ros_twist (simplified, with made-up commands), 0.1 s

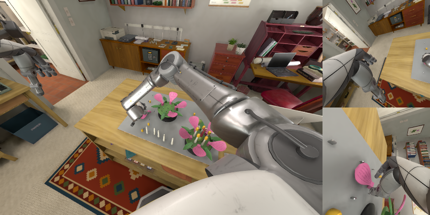R 687 -162 54, 15 -65 -75, 98 22 0, 20, tips 14 25 134, 17 76 136, 7 47 80, -11 44 71. L 587 194 483, 0 0 -100, -100 0 0, 104, tips 9 10 133, 25 -112 135, 6 -113 135, -11 -113 131. Base. Head -25 47. Camera 130 -32 695, 62 -29 -73, -42 -91 0

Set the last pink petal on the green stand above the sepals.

right_twist: {linear: {x: 0.006, y: -0.029, z: -0.030}, angular: {x: 0.00, y: 0.00, z: 0.00}}
right_gripper: {position: 0.018}
right_thumb: {thumb_x: 0.005, thumb_y: 0.020, thumb_z: 0.000}
right_index: {index_x: 0.001, index_y: -0.014, index_z: 0.000}
right_middle: {middle_x: 0.000, middle_y: 0.000, middle_z: 0.000}
right_ring: {ring_x: 0.000, ring_y: 0.000, ring_z: 0.000}
left_twist: {linear: {x: 0.000, y: 0.000, z: 0.000}, angular: {x: 0.00, y: 0.00, z: 0.00}}
left_gripper: {position: 0.104}
left_thumb: {thumb_x: 0.000, thumb_y: 0.000, thumb_z: 0.000}
left_index: {index_x: 0.000, index_y: 0.000, index_z: 0.000}
left_middle: {middle_x: 0.000, middle_y: 0.000, middle_z: 0.000}
left_ring: {ring_x: 0.000, ring_y: 0.000, ring_z: 0.000}
cmd_vel: {linear: {x: 0.000, y: 0.000}, angular: {z: 0.00}}
head: {pan: 0.00, tilt: 0.00}
